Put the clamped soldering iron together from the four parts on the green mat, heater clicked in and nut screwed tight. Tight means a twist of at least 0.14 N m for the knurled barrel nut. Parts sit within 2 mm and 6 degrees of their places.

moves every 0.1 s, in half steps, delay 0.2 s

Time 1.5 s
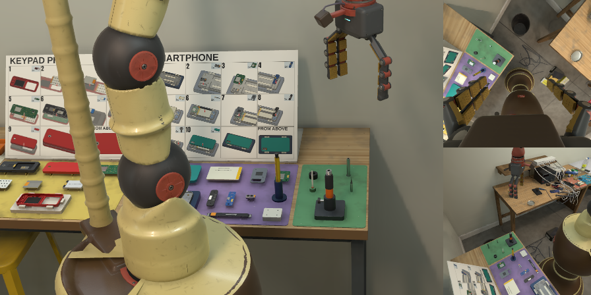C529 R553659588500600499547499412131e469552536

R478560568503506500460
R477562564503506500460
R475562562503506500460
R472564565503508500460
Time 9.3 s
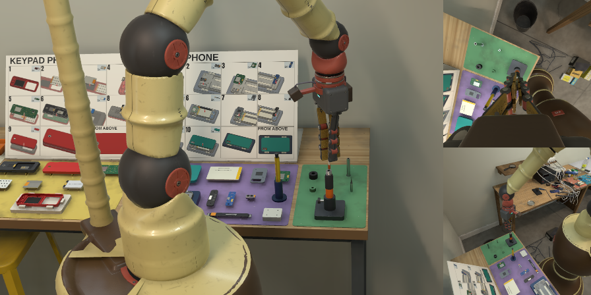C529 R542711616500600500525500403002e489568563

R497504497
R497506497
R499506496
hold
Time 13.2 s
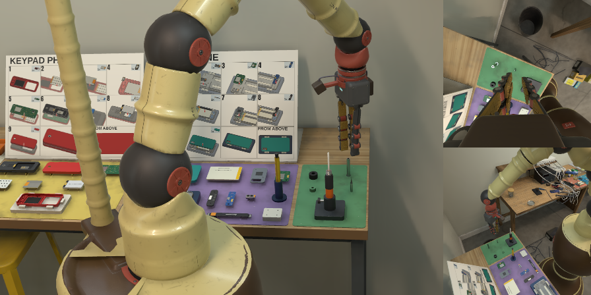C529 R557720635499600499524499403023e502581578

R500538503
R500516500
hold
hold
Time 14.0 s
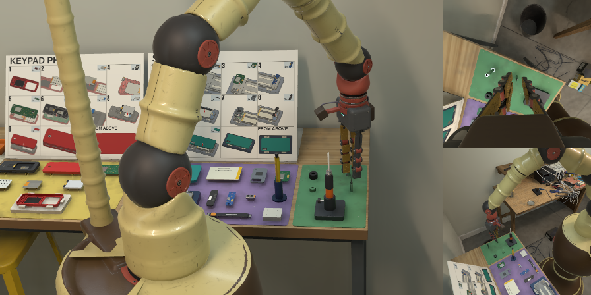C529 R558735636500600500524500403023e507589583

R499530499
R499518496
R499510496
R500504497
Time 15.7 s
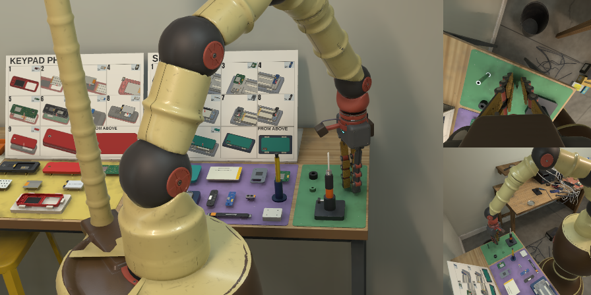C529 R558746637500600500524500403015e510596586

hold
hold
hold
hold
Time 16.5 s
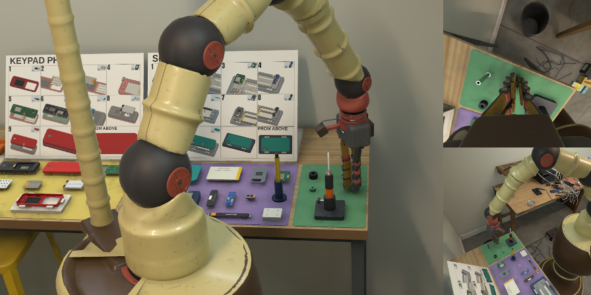C529 R558746637500600500524500403005e510596586

R500418500
R500404497
R501396499
R499394499
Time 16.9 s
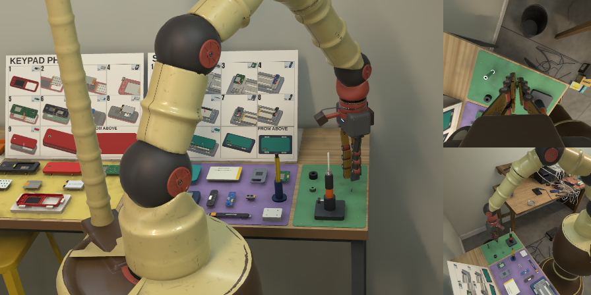C529 R558736637500600501524500403005e507590583

R492394488
R482400473
R467418451499500501500
R451440434
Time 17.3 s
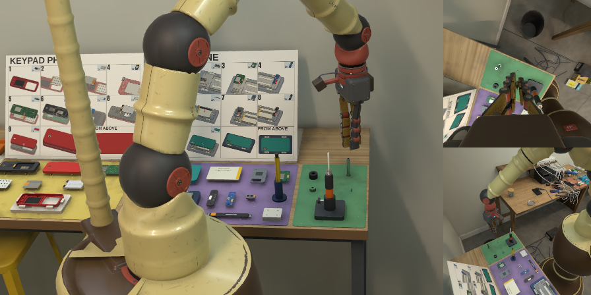C529 R557713636501600501524500403005e500578575

R446468430
R448486436
R462500451
R475504469
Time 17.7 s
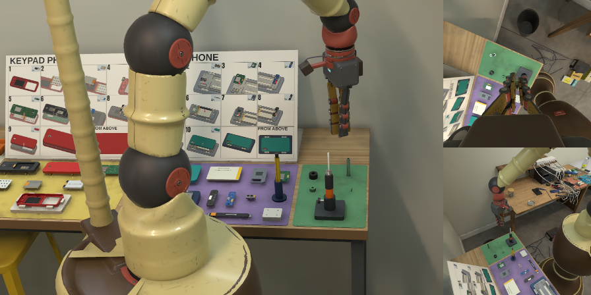C529 R548700624501600501525501403005e489567563

R484508482
R492510491
R496508496
R499504496
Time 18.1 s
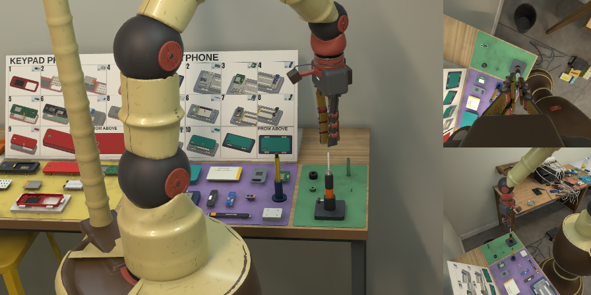C529 R542701617500600500524500403005e485565559

R499500496
hold
hold
hold
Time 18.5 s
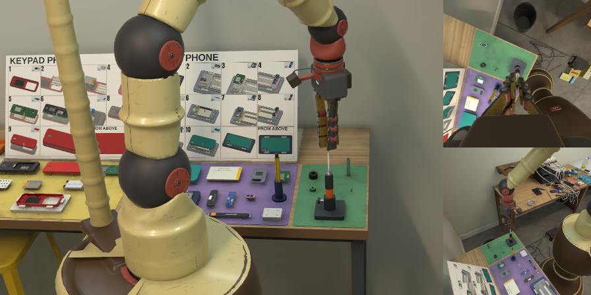C529 R541703617500600500524500403005e486565559

R499500496
R499502496
R499506496
R500506497
hold
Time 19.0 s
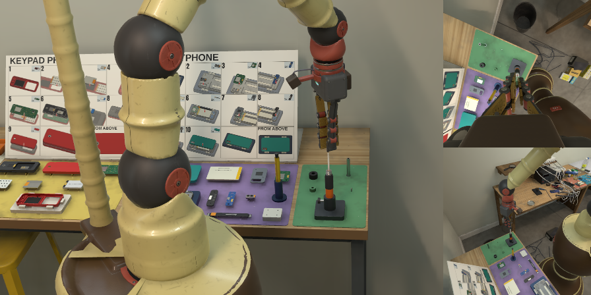C529 R541704616500600500524500403005e486565560

hold
hold
R497508497
R497520497
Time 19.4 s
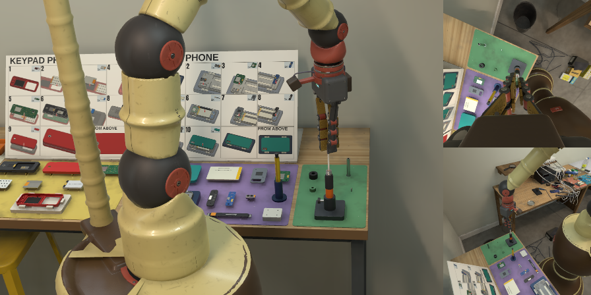C529 R541705616500600500524500403005e486566560

R500522497
R499516496500500500519
R499506496
hold
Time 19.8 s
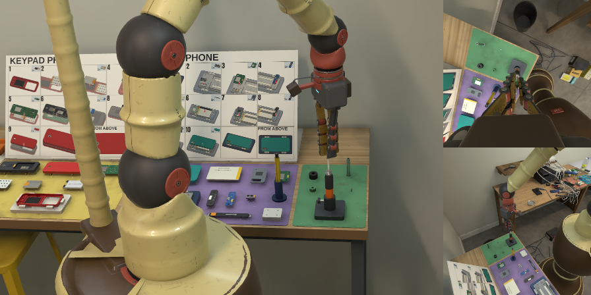C529 R541709616500600500525500403005e488567562

R500496497
hold
hold
hold
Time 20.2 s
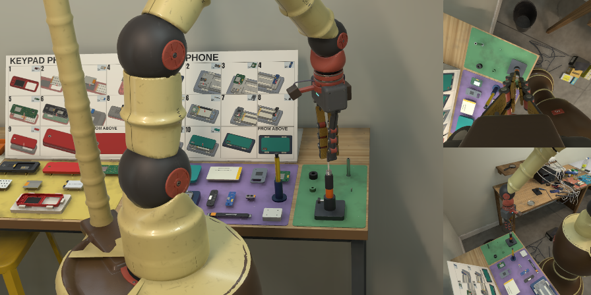C529 R541710616500600500524500403008e488568562

hold
hold
hold
R497474497
R500450500
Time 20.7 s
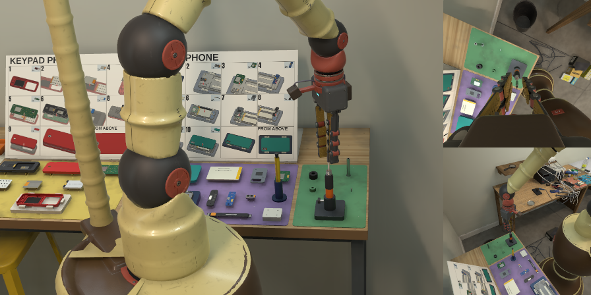C529 R541710616500600500524500403025e488568562

R508438517
R516448536
R529476563
R537506580
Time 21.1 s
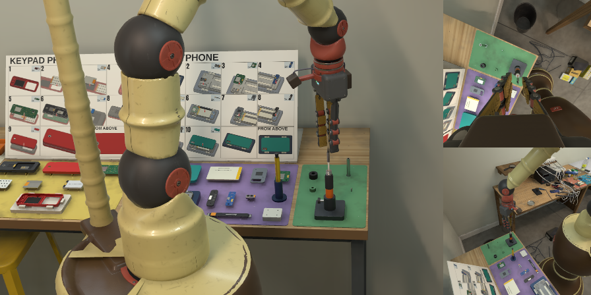C529 R542702618500600500525500403025e485565560

R541522587
R541526584
R534538577
R529552568
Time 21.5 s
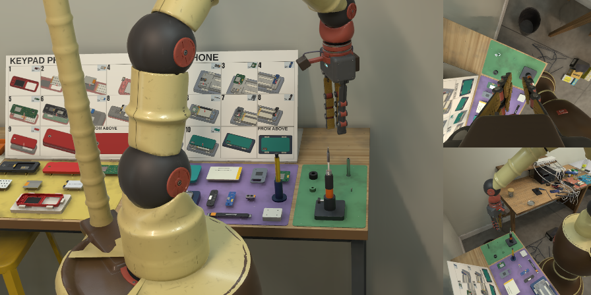C529 R550701635500600499524499403025e492571570

R525568552
R519582536
R513586523
R511578515
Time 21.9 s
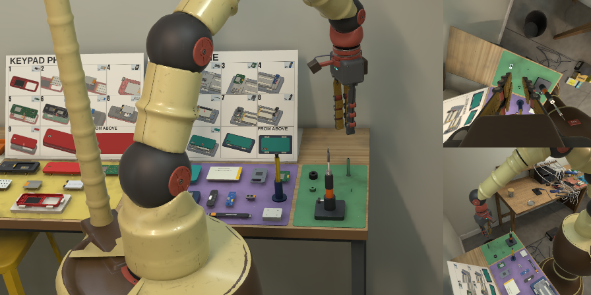C529 R557713650499600499524499403025e501584584

R505560509
R501540504
R500518500
hold
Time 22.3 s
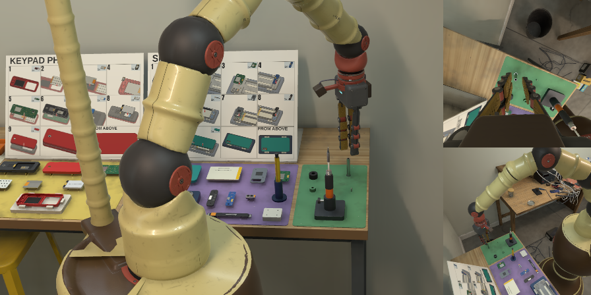C529 R559730655499600499524499403025e507595591

hold
R497496497
hold
hold
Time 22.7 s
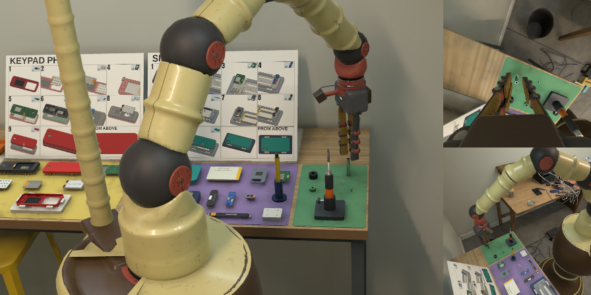C529 R559733655500600500524500403025e507596592

R499516499
R499536499
R499538499500498500500
R499524499
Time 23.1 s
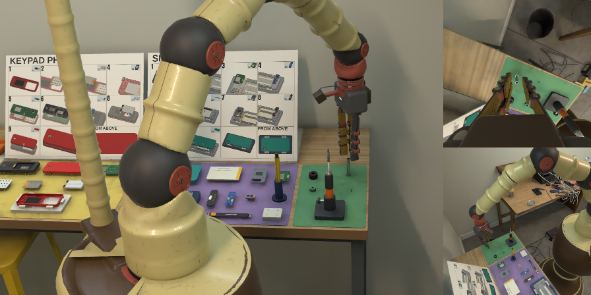C529 R559734656500600500524500403025e508597593

R497514497
R497510497
R499506499
R499502499
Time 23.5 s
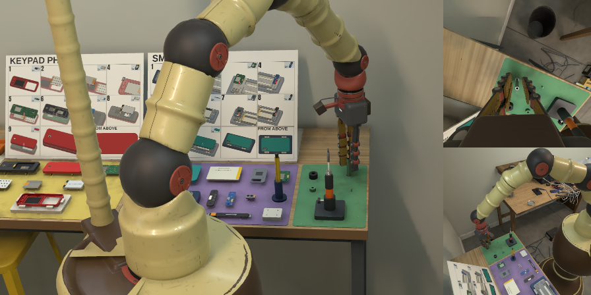C529 R559741656500600499525499403025e509601595

R499500496
R499498496
hold
hold
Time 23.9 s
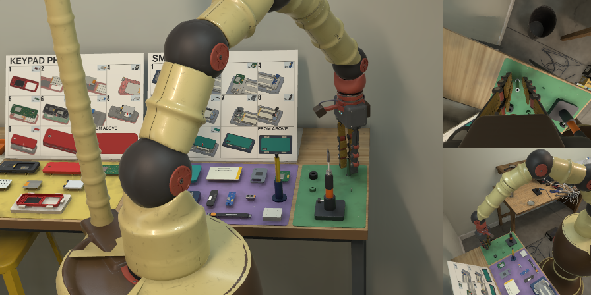C529 R559743656500600500525500403025e509602595

R499496499500500500475
hold
hold
hold
hold
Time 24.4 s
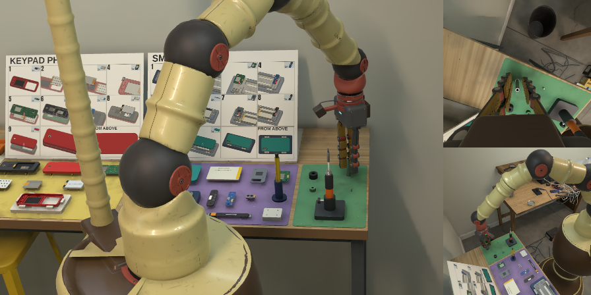C529 R559743656500600499525499403025e509602595

hold
hold
hold
hold
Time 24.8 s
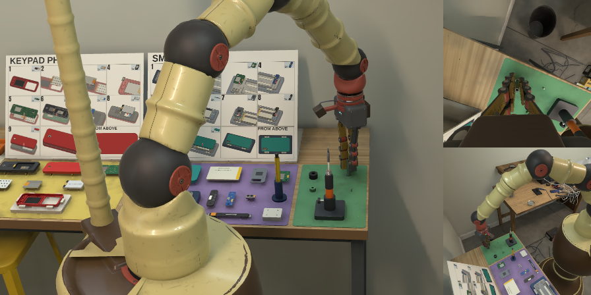C529 R559743656500600499525499403009e509602595

hold
hold
hold
R499470496
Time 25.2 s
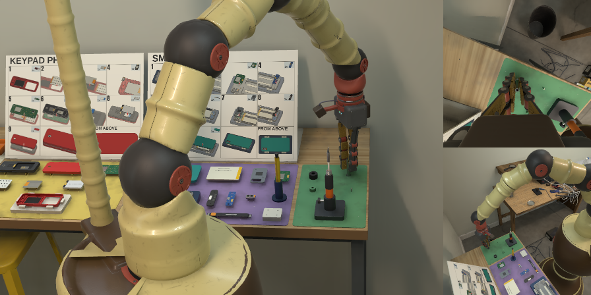C529 R559743656500600499525499403008e509602595

R496442496
R496412496
R497400497
R499390496
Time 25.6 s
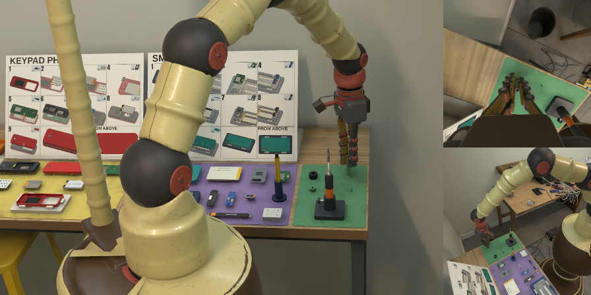C529 R559737656500600500525500403008e508598593

R495390488
R490390477
R482396462
R474410440497500500500
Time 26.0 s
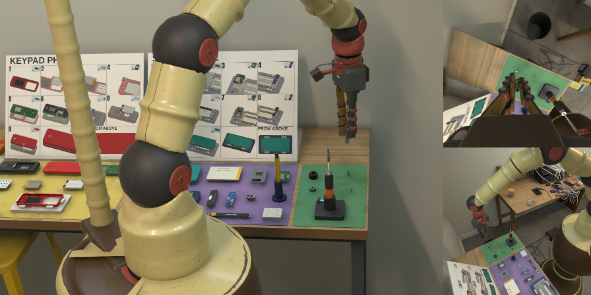C529 R558715655500600500525500403008e502586586

R465428422492500500500
R460450410490502498500
R458470406489502499500
R458486408490500501500
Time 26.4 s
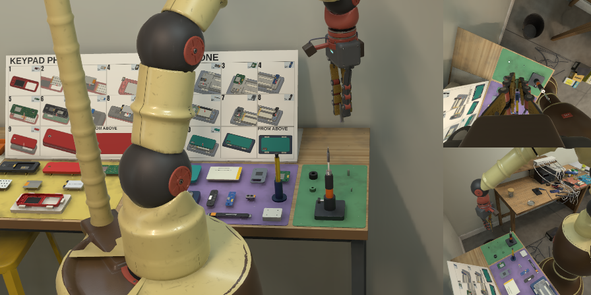C529 R553696643501600498525498403008e493573574

R463496417492500500500
R471502435
R480504454494500500500
R489506472
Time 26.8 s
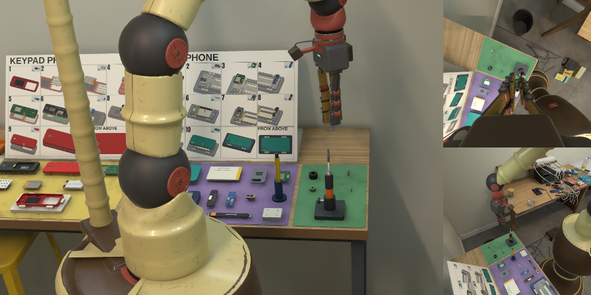C529 R544692624503600493525492403008e485565563

R495510486
R499508493
R499504496
hold
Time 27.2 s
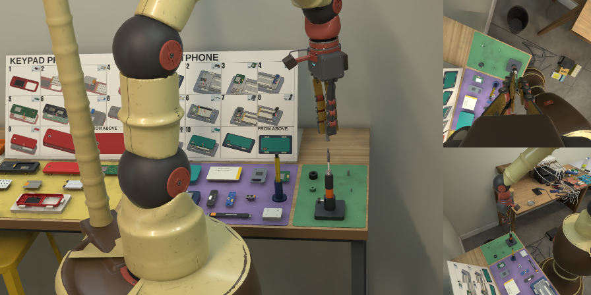C529 R541695618503599490525490404008e483564560

hold
hold
R499508496500500503500
R499516499
